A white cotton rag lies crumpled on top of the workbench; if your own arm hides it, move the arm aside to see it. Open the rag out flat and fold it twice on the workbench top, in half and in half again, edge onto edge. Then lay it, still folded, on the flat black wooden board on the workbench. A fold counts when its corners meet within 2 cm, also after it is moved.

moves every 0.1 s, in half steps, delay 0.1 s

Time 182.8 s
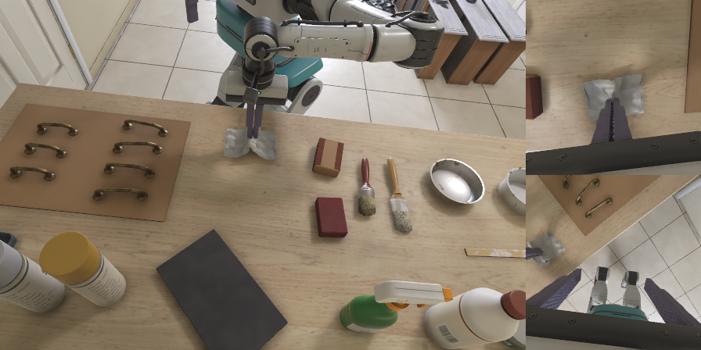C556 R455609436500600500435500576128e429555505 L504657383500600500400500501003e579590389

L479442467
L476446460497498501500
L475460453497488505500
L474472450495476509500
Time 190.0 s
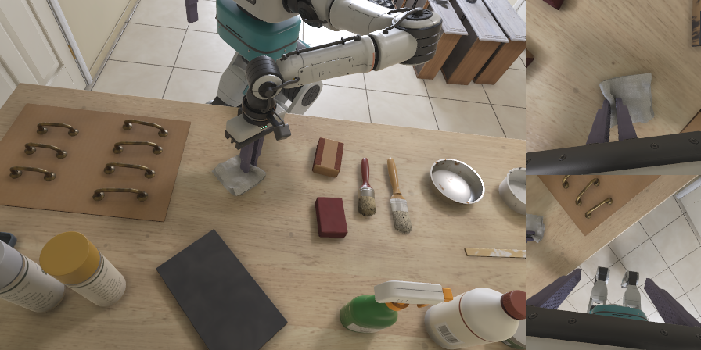C556 R455609436500600500435500576128e429555505 L502668364493600494424491435008e577588389

L504508502500500500497
hold
hold
L500494500
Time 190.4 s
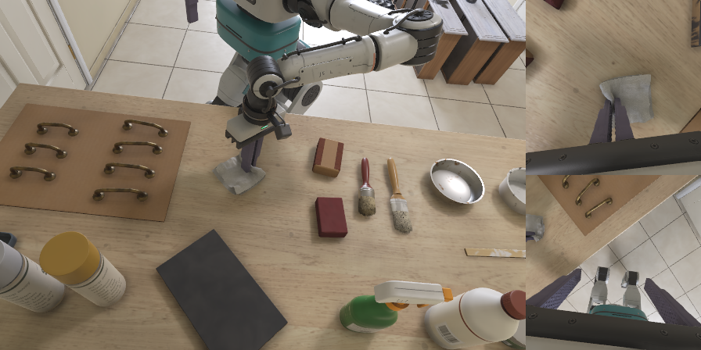C556 R455609436500600500435500576128e429555505 L502668364493600494425491435007e578588389

L499478497500500500497
L494462495
L490456493496500503500
L490456493495500504500
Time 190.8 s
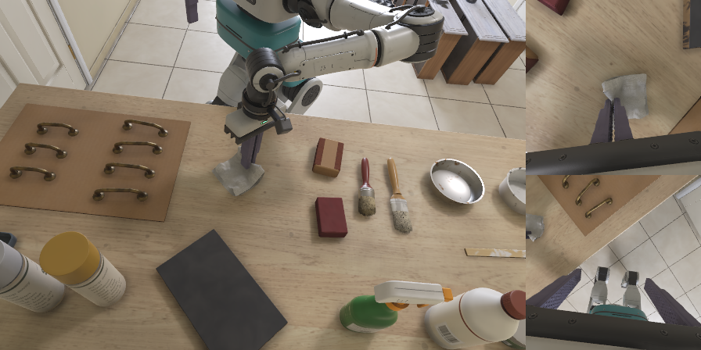C556 R455609436500600500435500576128e429555505 L501662364493600494425490435005e578587390

L491462491495500506500
L495478493498500504504
hold
L500500500
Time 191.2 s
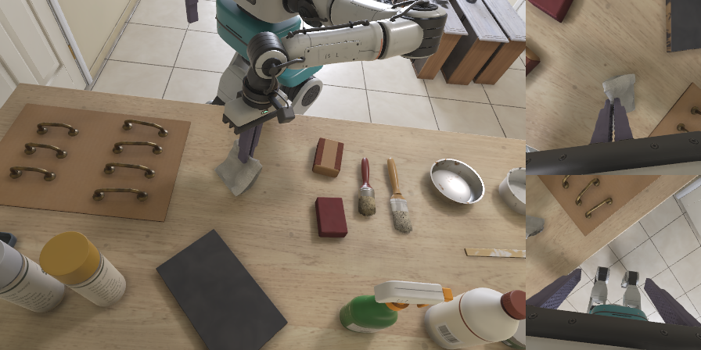C556 R455609436500600500435500576128e429555505 L500656362490599491425487435005e578585391

hold
hold
hold
L492476494496500503500
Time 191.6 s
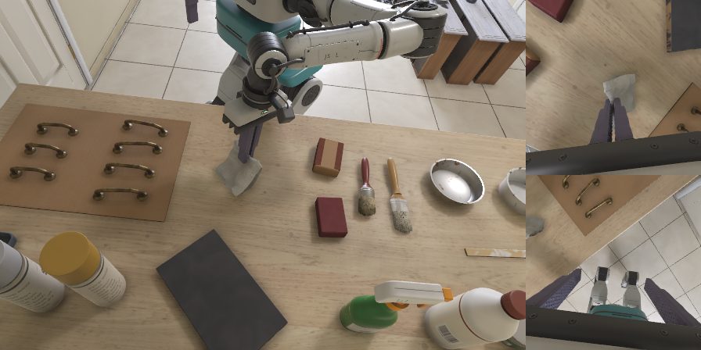C556 R455609436500600500435500576128e429555505 L500656362490599491425487435006e578585391

L485452485495500506500
L481442476494500508500e495490502
L478444464491500509500
L475460444489500512500
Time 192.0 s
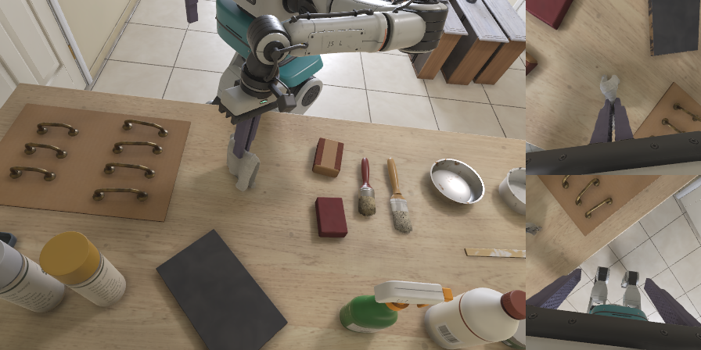C556 R455609436500600500435500576128e429555505 L496646358485598487426480436006e578583391

L472478424488500514500
L473492414485500515500
L473494409485500517500
L473494409485500517500
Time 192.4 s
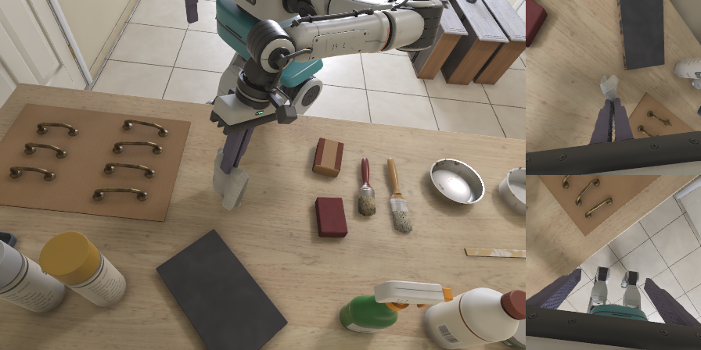C556 R455609436500600500435500576128e429555505 L490641342475594479429467438006e574581390

L473496409485500515500
L473498409485500515500
L473498409485500517500
L473496409485500517500
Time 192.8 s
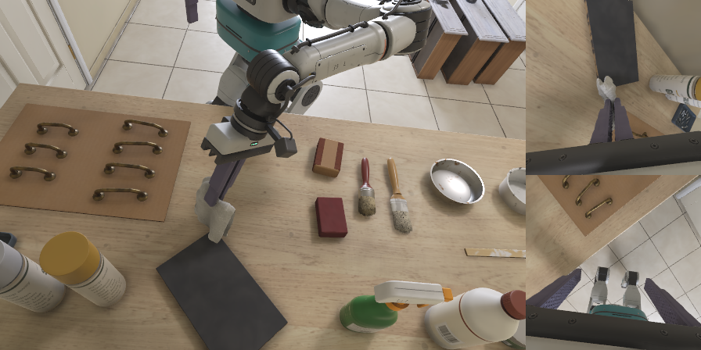C556 R455609436500600500435500576128e429555505 L484640322464588470433453442006e569582388

L473496409485500515500
L473498409485500515500
L473498409485500517500
L473496409485498517500
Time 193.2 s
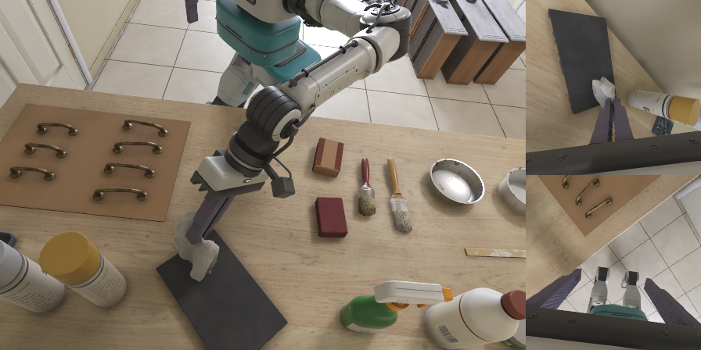C556 R455609436500600500435500576128e429555505 L478639302454580462439440448006e560584384

L474496412485498515500
L478498425487500511500
L484500444490500511500
L492500469
